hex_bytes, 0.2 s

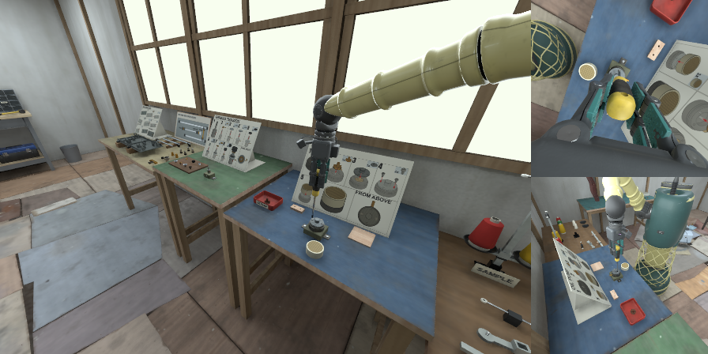R 185 325 614, 0 100 0, 46 1 89, 31. Base. Camera 553, 0 46 89, 100 0 0

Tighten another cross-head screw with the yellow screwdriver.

80F80E7FA8037F82F0CE3800800800
